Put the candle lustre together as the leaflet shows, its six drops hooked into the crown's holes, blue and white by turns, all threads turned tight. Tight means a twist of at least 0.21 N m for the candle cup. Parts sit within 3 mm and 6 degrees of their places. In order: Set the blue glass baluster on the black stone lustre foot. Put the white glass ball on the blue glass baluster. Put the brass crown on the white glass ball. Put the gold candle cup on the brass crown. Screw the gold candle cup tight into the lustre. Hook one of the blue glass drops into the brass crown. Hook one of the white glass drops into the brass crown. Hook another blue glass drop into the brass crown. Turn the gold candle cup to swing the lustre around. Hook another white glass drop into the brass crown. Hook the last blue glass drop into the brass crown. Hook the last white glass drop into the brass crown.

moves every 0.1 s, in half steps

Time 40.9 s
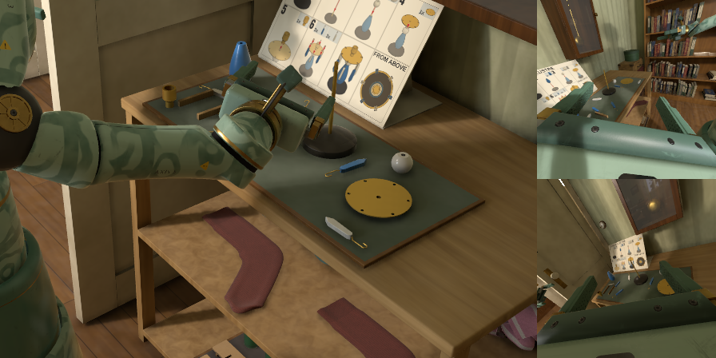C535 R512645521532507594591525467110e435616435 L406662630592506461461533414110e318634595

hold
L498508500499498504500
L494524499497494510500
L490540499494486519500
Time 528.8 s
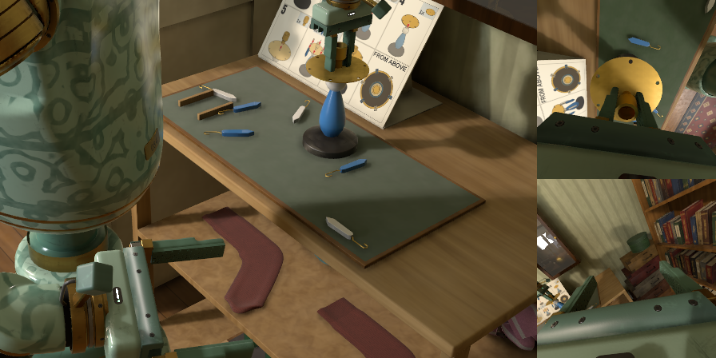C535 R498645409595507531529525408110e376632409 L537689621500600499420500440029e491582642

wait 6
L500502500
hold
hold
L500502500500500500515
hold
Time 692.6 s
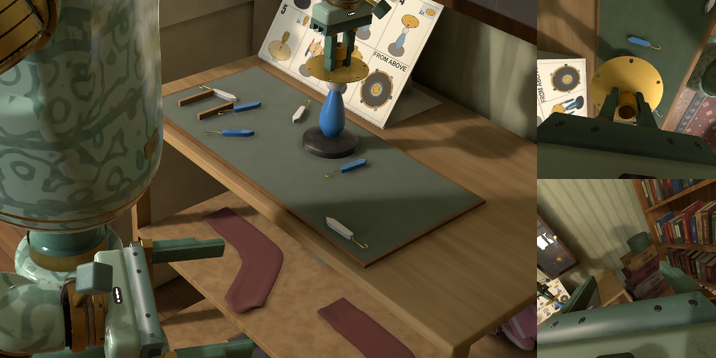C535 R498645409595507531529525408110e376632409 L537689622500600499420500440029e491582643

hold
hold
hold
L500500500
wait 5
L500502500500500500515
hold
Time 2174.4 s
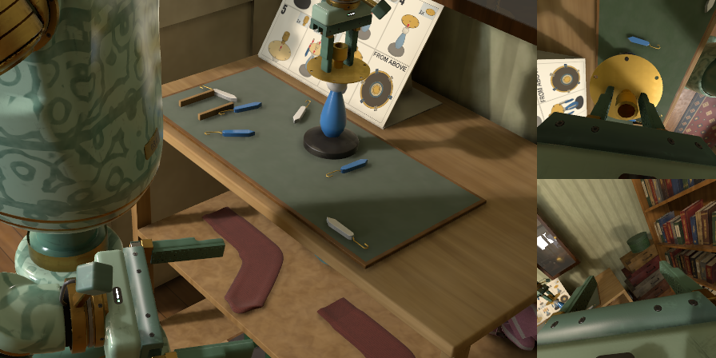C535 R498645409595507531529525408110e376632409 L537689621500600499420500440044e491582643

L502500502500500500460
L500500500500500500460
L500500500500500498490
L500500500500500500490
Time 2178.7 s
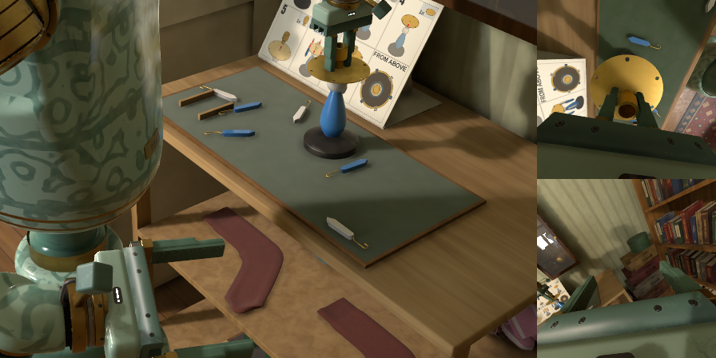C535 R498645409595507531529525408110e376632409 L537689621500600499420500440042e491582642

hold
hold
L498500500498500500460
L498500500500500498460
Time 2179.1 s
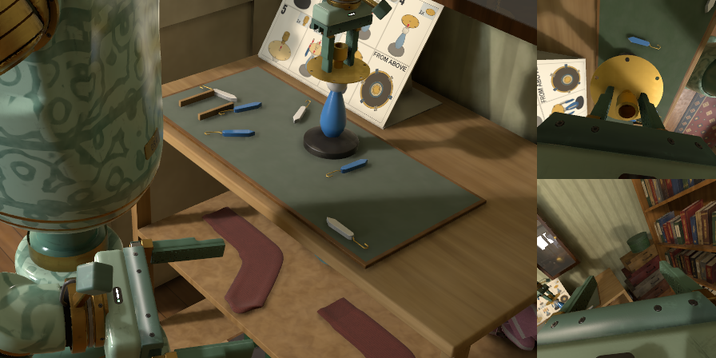C535 R498645409595507531529525408110e376632409 L537689621500600499420499440036e491582642

L498500500500500500464
hold
hold
L500500500
hold
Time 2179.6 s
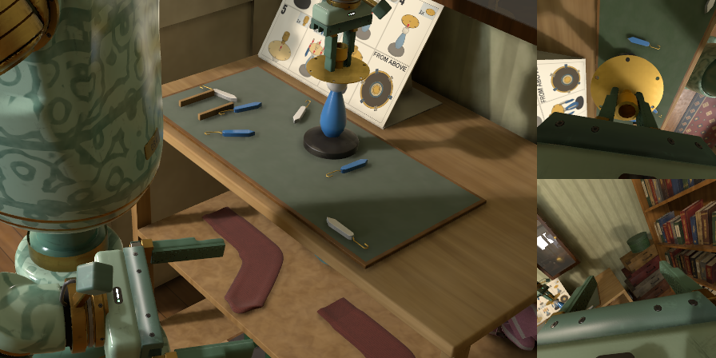C535 R498645409595507531529525408110e376632409 L537689621500600499420500440029e491582643

hold
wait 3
L500502500500500500515
L500500500
hold
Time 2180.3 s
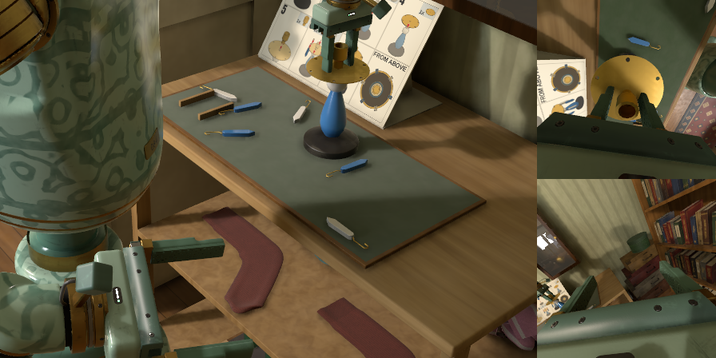C535 R498645409595507531529525408110e376632409 L537689621500600499420500440044e491582642

hold
L498500500500500500460
L498500500500500500460
L500500500500500500464
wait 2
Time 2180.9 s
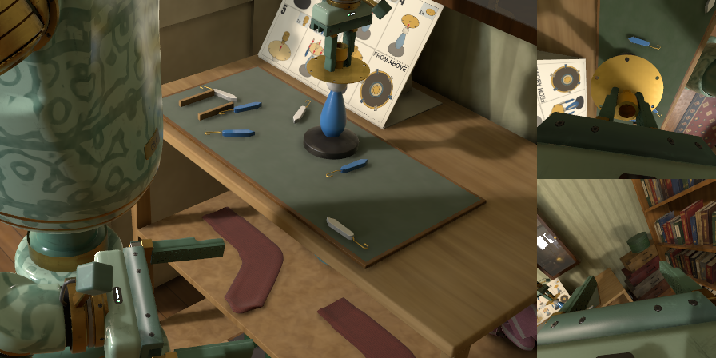C535 R498645409595507531529525408110e376632409 L537689621500600499420500440029e491582642

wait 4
L500500500500500500515
hold
hold
hold
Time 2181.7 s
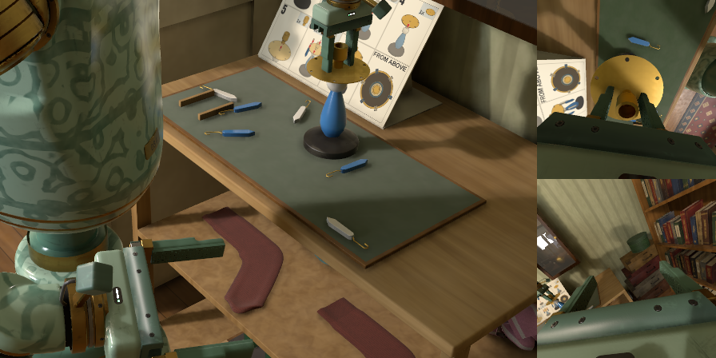C535 R498645409595507531529525408110e376632409 L537689621500600499420500440044e491582642

L498500500500500500460
L498500500500500500460
L500500500500500500467
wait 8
L500502500500500500515
L500500500
hold
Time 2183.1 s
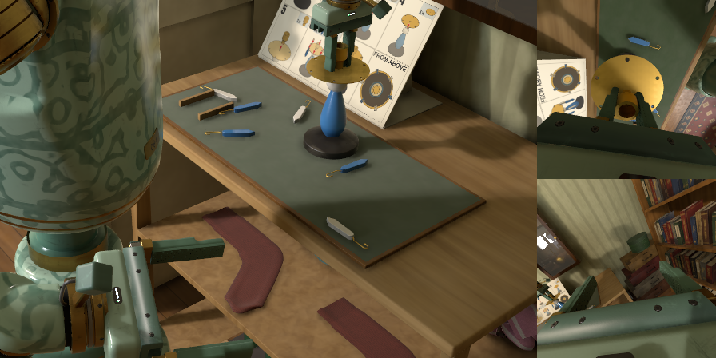C535 R498645409595507531529525408110e376632409 L537689621500600499420500440029e491582642

hold
hold
hold
hold
hold
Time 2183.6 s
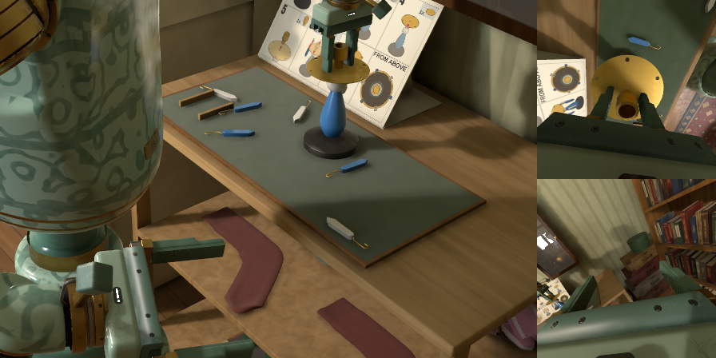C535 R498645409595507531529525408110e376632409 L537689621500600499420500440044e491582642

L498500500500500500460
L498500500500500500460
L500500500500500500461
hold
hold
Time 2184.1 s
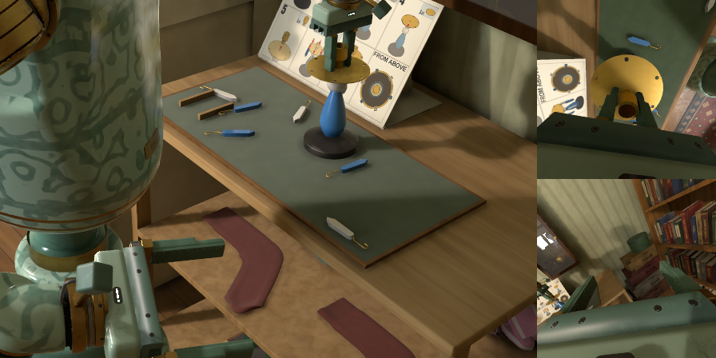C535 R498645409595507531529525408110e376632409 L537689621500600499420500440029e491582642

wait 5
L500502500
hold
hold
L500502500500500500515
L500500500
hold
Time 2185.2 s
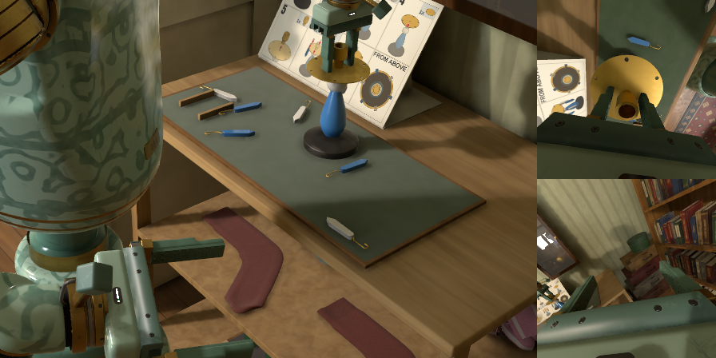C535 R498645409595507531529525408110e376632409 L537689621500600499420500440044e491582642

hold
L498500500500500500460
L498500500500500500460
L500500500500500500464
hold
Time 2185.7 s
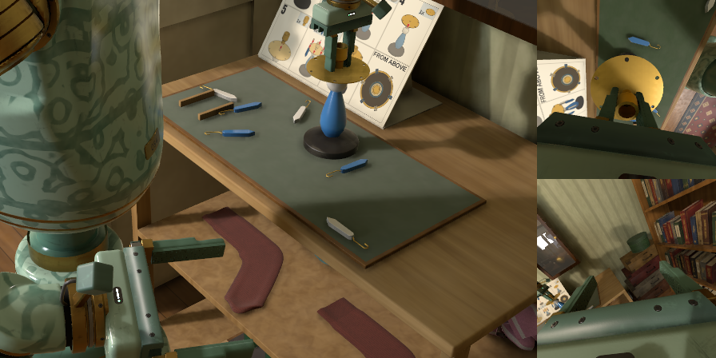C535 R498645409595507531529525408110e376632409 L537689621500600499420500440029e491582642

hold
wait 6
L500502500500500500515
L500500500
hold
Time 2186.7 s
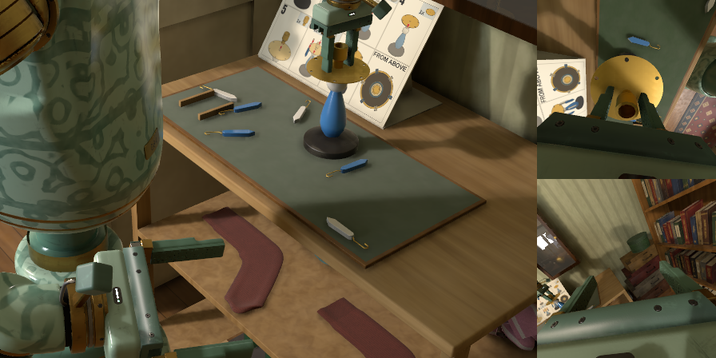C535 R498645409595507531529525408110e376632409 L537689621500600499420500440044e491582642

hold
L498500502500500498460
L498500502500500498460
L500500500500500500460
L500500500500500500490
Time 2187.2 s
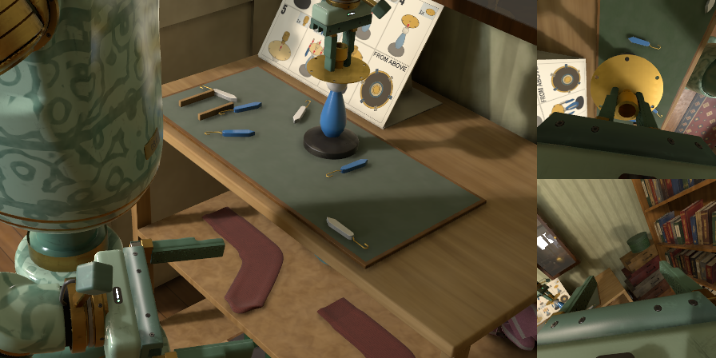C535 R498645409595507531529525408110e376632409 L537689622500600499420500440029e491582643

L500500500500500500490
L500500500500500500490
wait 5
L500502500
hold
hold
L500502500500500500515
hold
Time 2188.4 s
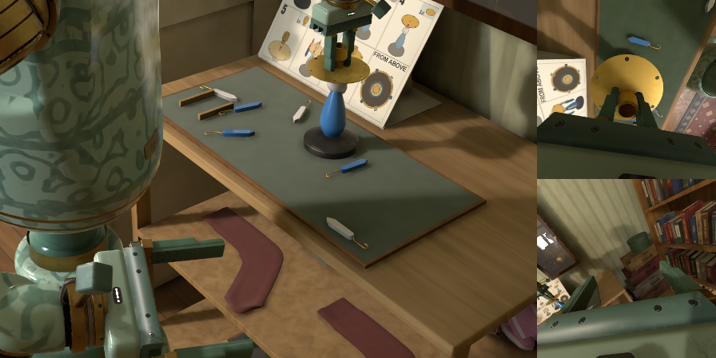C535 R498645409595507531529525408110e376632409 L537689621500600499420500440029e491582643

L500500500
hold
hold
L500500500500500500460
L500500500500500500460
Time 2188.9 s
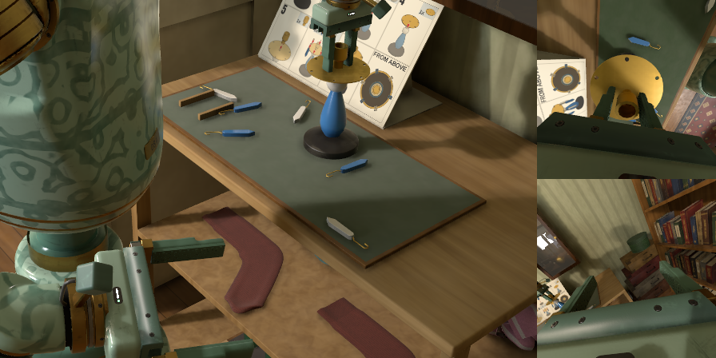C535 R498645409595507531529525408110e376632409 L537689621500600499420500440029e491582643

L500500500500500500471
hold
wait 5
L500502500500500500515
L500500500
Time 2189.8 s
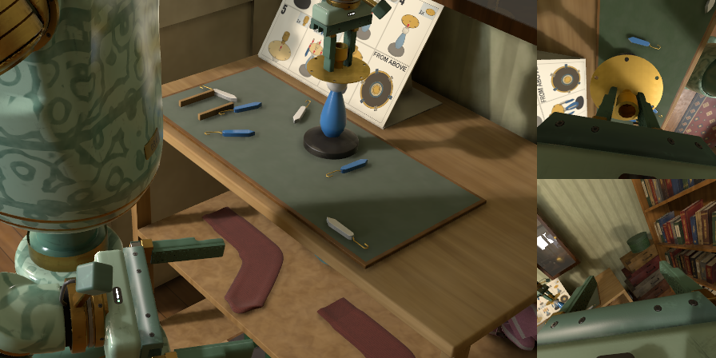C535 R498645409595507531529525408110e376632409 L537689621500600499420500440044e491582642

hold
hold
L498500500500500500460
L500500500500500500460
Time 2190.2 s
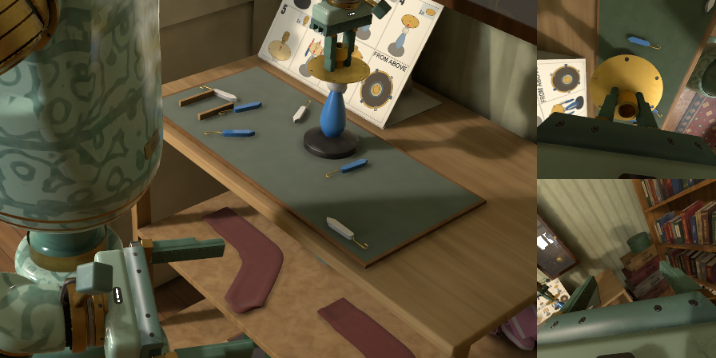C535 R498645409595507531529525408110e376632409 L537689621500600499420500440029e491582642

L500500500500500500471
hold
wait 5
L500500500500500500515
hold
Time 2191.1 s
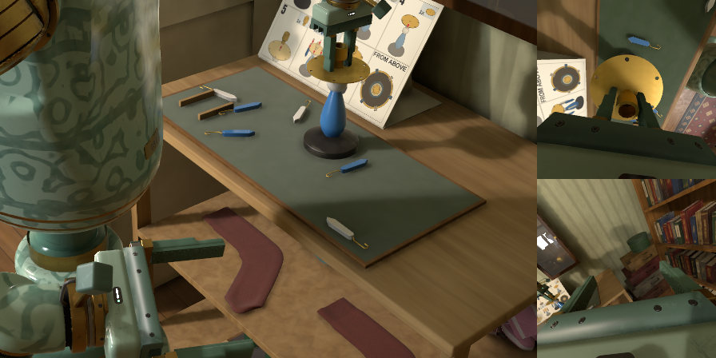C535 R498645409595507531529525408110e376632409 L537689621500600499420500440044e491582642

hold
hold
L500500500500500500460
L500500500500500500460
L500500500500500500468
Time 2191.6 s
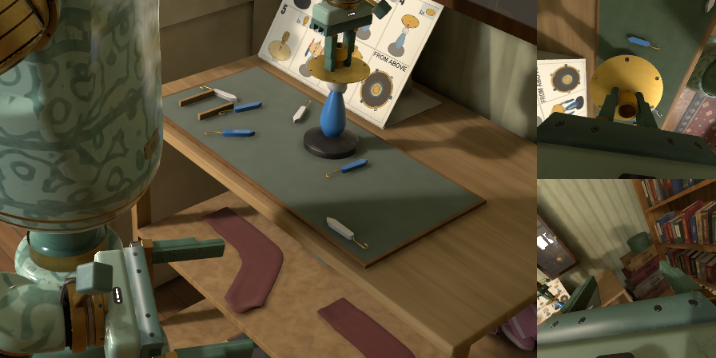C535 R498645409595507531529525408110e376632409 L537689621500600499420500440029e491582642

hold
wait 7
L500502500500500500515
L500500500
L498500500
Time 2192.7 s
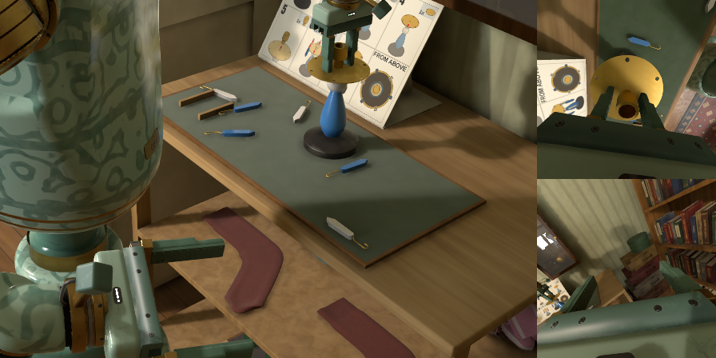C535 R498645409595507531529525408110e376632409 L537689621500600499420500440044e491582642

hold
hold
L500500500500500500460
L500500500500500500460
L500500500500500500460
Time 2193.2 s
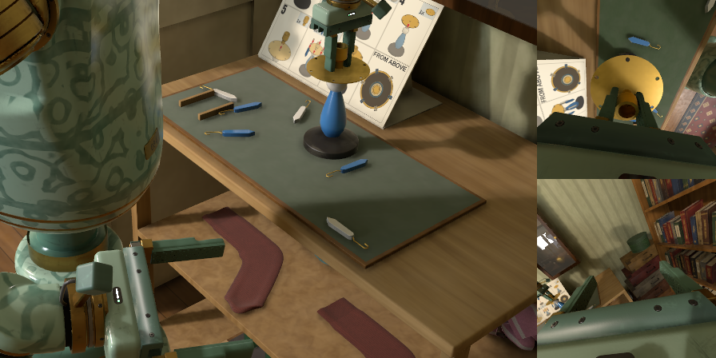C535 R498645409595507531529525408110e376632409 L537689621500600499420500440029e491582642

L500500500500500500490
L500500500500500500490
L500500500500500500490
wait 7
L500500500500500500515
hold
hold
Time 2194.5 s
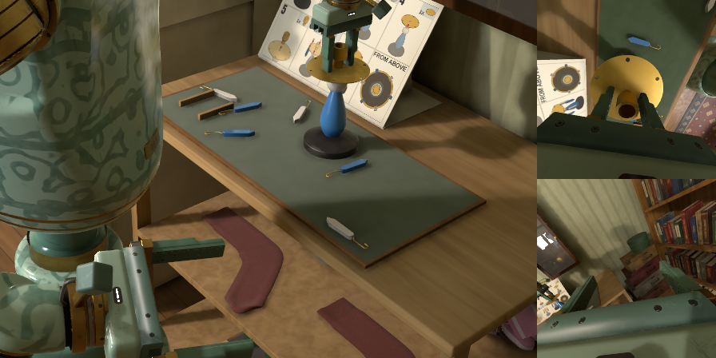C535 R498645409595507531529525408110e376632409 L537689621500600499420500440044e491582642

hold
L498500500500500500460
L498500500500500500460
L498500500500500500464
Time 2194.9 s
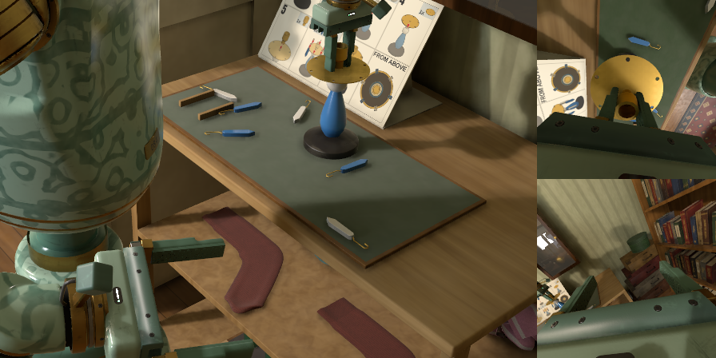C535 R498645409595507531529525408110e376632409 L537689621500600499420500440029e491582642

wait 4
L500502500
hold
hold
hold
L498502500500500500515
L498500500
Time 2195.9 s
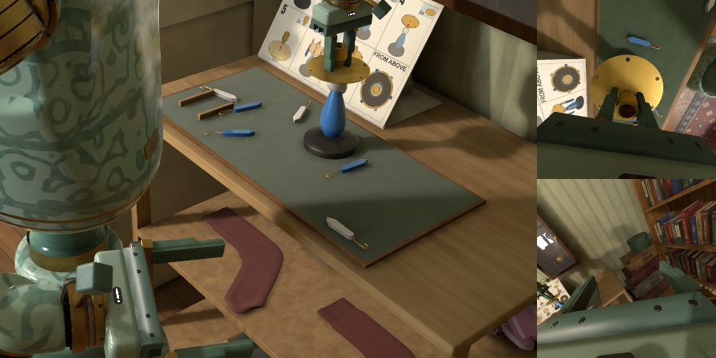C535 R498645409595507531529525408110e376632409 L537689621500600499420500440043e491582642

hold
hold
L502500500500500500460
L502500502500500500460
L500500502500500500460
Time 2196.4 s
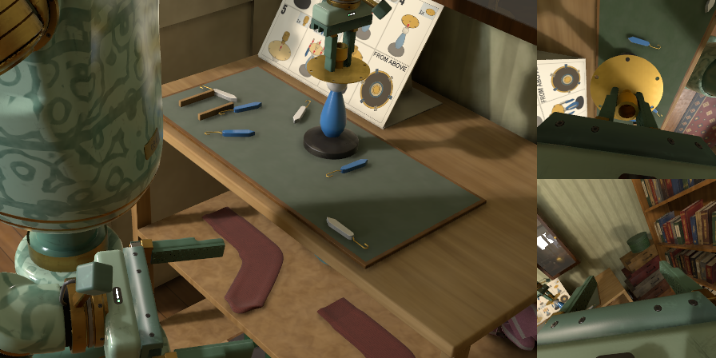C535 R498645409595507531529525408110e376632409 L537689621500600499420500440029e491582642

L500500500500500500490
L500500500500500500490
L500500500500500500490
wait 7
L500502500500500500515
L500500500
hold
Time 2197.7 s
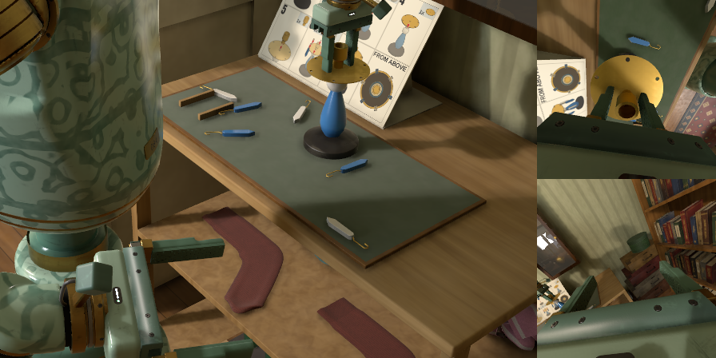C535 R498645409595507531529525408110e376632409 L537689621500600499420500440044e492582642

hold
L498500500500500500460
L498500500500500498460
L500500500498500500460
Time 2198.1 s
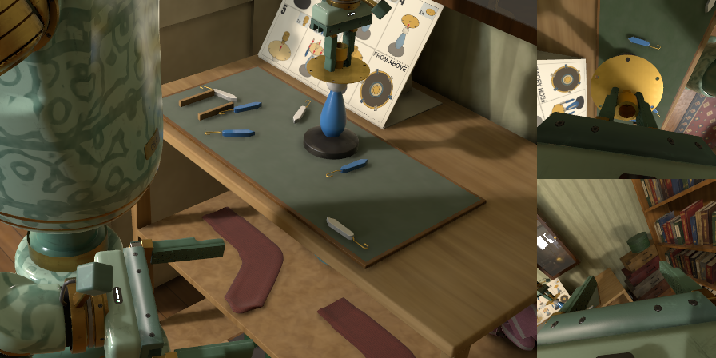C535 R498645409595507531529525408110e376632409 L537689621500600499420500440029e491582642

L500500500498500500490
L498500500500500500490
L500500500500500500490
hold
hold
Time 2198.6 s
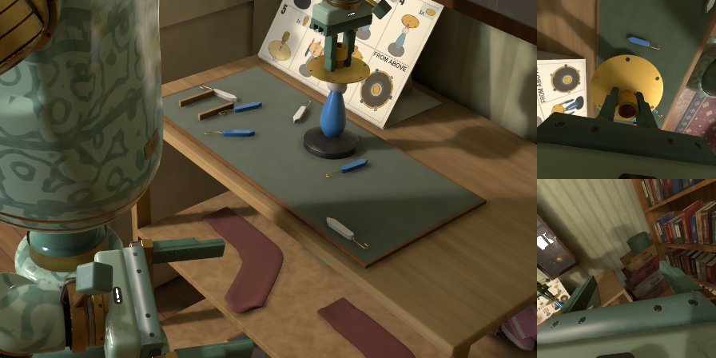C535 R498645409595507531529525408110e376632409 L537689621500600499420500440029e491582642

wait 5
L500502500500500500515
L500500500
hold
hold
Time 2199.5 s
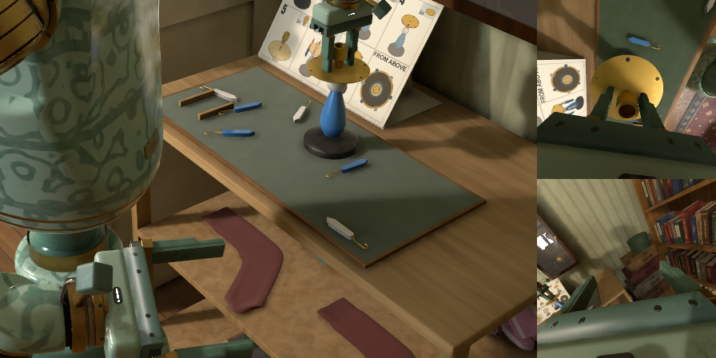C535 R498645409595507531529525408110e376632409 L537689621500600499420500440044e491582642

L498500500500500500460
L498500500500500500460
L500500500500500500471
hold
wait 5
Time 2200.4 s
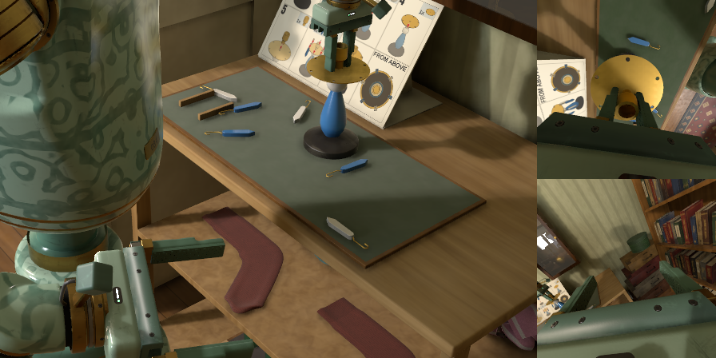C535 R498645409595507531529525408110e376632409 L537689621500600499420500440029e491582642

L498502500500500500515
L498500500
hold
L500500502
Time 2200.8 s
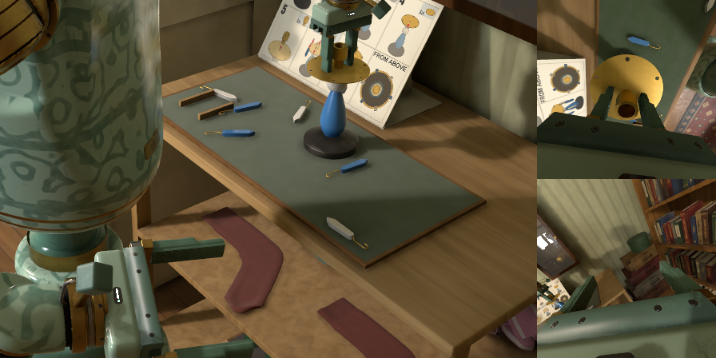C535 R498645409595507531529525408110e376632409 L537689621500600499420500440044e491582642

L500500502500500500460
L500500500500500500460
L500500500500500500471
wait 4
L500502500
hold
hold
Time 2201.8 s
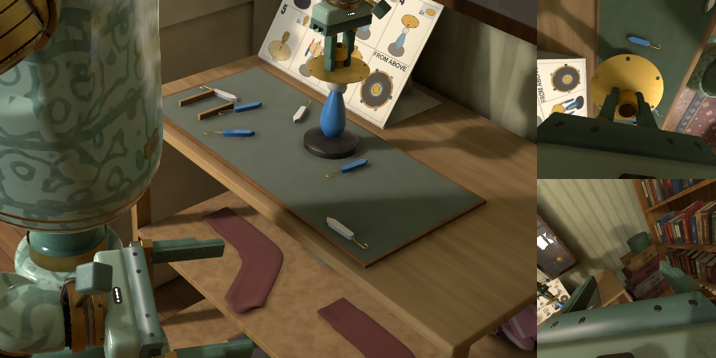C535 R498645409595507531529525408110e376632409 L537689622500600499420500440029e491582642

L500502500500500500515
hold
L500500500
hold
hold
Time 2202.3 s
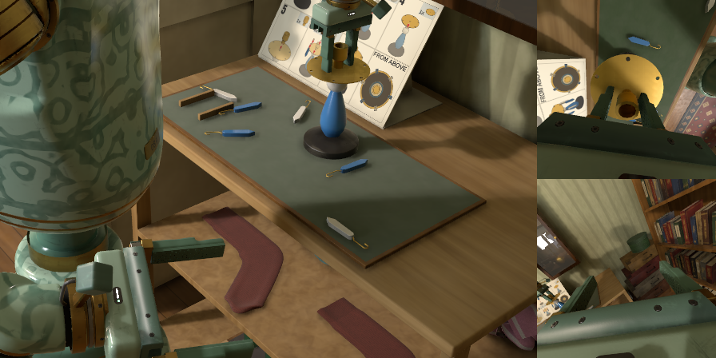C535 R498645409595507531529525408110e376632409 L537689621500600499420500440044e491582642

L500500500500500500460
L500500500500500500460
L500500500500500500470
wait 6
L500502500
hold
hold
L500502500500500500515
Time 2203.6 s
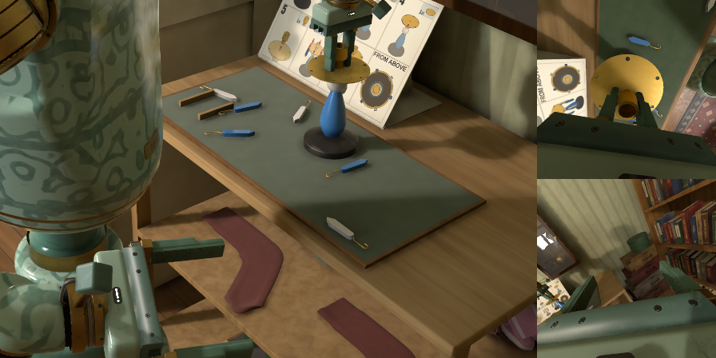C535 R498645409595507531529525408110e376632409 L537689621500600499420500440029e491582642

hold
L500500500
hold
L500500500500500500460
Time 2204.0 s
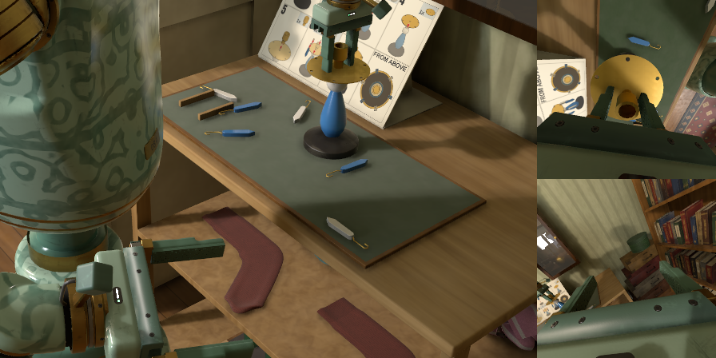C535 R498645409595507531529525408110e376632409 L537689621500600499420500440042e491582642

L498500500500500500460
L500500500500500498471
hold
hold
L500500500500500500500
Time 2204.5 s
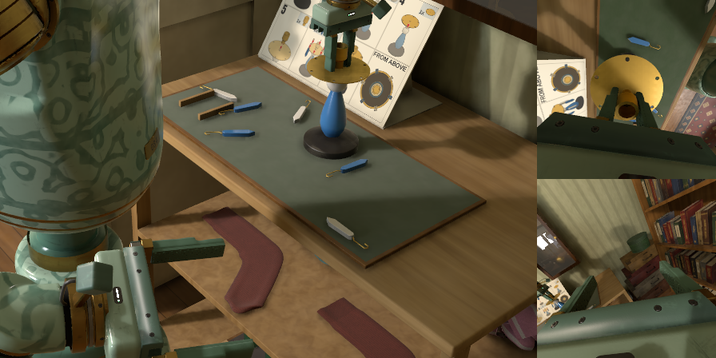C535 R498645409595507531529525408110e376632409 L537689621500600499420500440029e491582642

hold
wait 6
L498502500500500500515
L498500500
hold
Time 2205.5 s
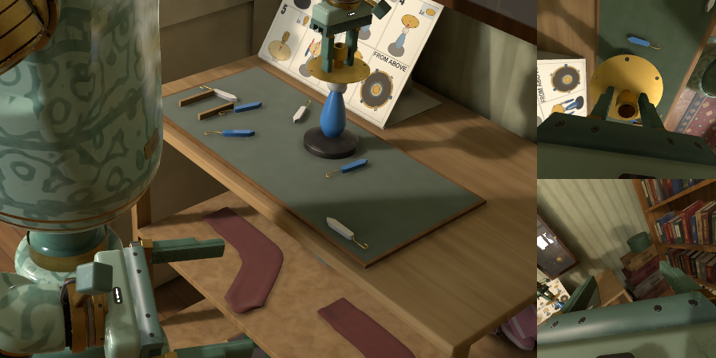C535 R498645409595507531529525408110e376632409 L537689621500600499420500440044e491582642

L500500502
L500500502500500500460
L500500500500500500460
L500500500500500500461
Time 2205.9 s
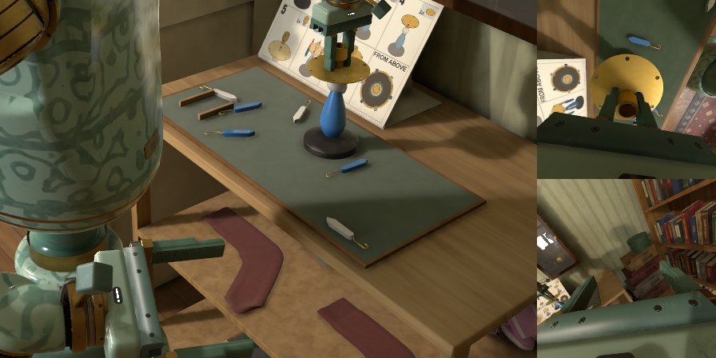C535 R498645409595507531529525408110e376632409 L537689622500600499420500440029e491582642

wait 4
L500502500
hold
hold
L500502500500500500515
hold
L500500500
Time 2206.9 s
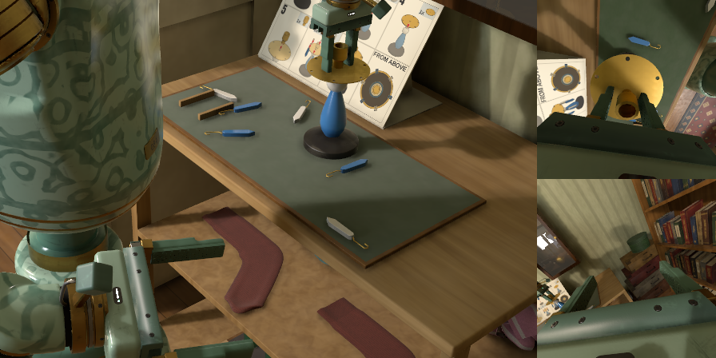C535 R498645409595507531529525408110e376632409 L537689622500600499420500440044e491582642

hold
L500500500500500500460
L500500500500500500460
L500500500500500500471
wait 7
L500502500
hold
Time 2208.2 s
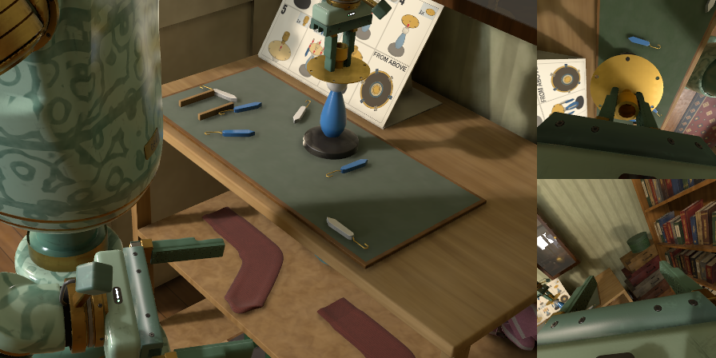C535 R498645409595507531529525408110e376632409 L537689621500600499420500440029e491582642

hold
L500502500500500500515
L500500500
hold
hold
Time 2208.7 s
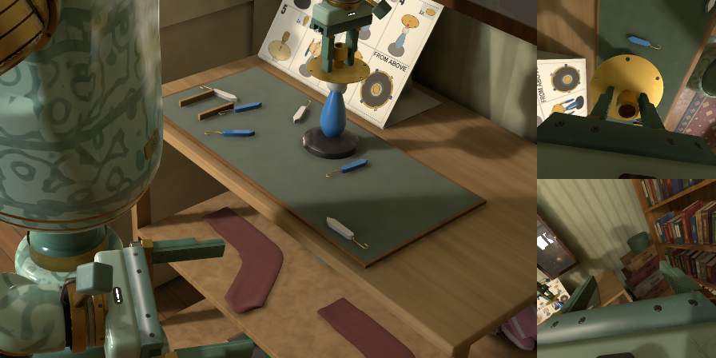C535 R498645409595507531529525408110e376632409 L537689621500600499420500440044e491582642

L500500500500500500460
L500500500500500500460
L500500500500500500470
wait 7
L500502500
hold
hold
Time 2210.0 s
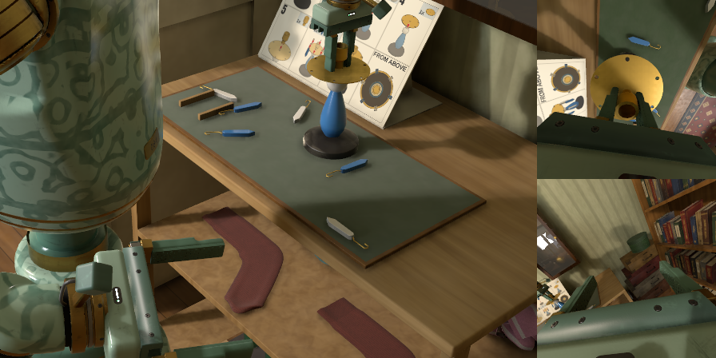C535 R498645409595507531529525408110e376632409 L537689621500600499420500440029e492582642

L500502500500500500515
L500500500
hold
hold
L498500500500500500460
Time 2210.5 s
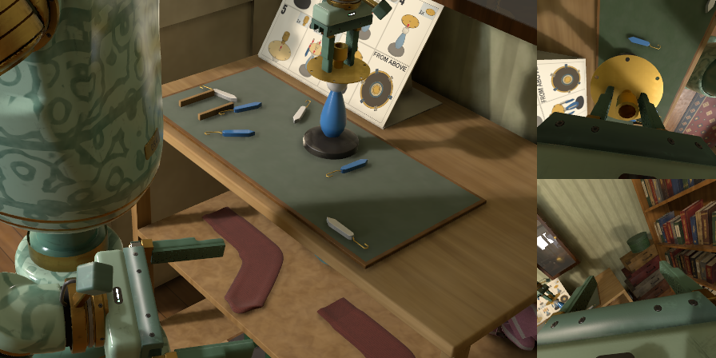C535 R498645409595507531529525408110e376632409 L537689621500600499420500440044e492581642

L498500500498500500460
L498500500498500500460
L500500500500500500490
L500500500500500500490
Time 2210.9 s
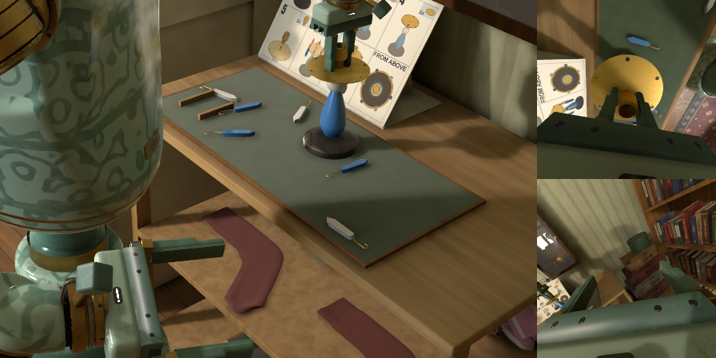C535 R498645409595507531529525408110e376632409 L537689621500600499420499440029e491582642

L500500500500500500490
hold
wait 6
L500502500500500500515
L500500500
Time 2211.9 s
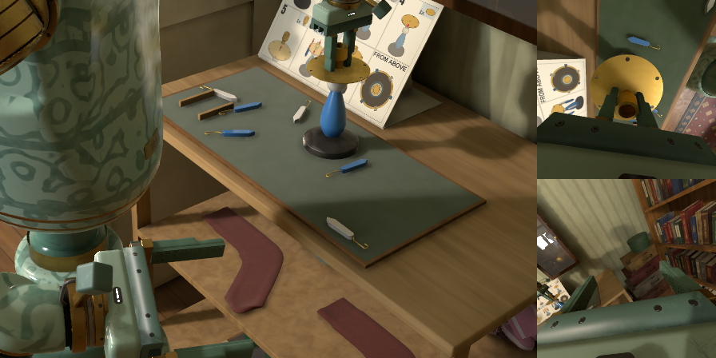C535 R498645409595507531529525408110e376632409 L537689621500600499420499440042e492582642

hold
hold
L498500500500500498460
L498500500500500498460
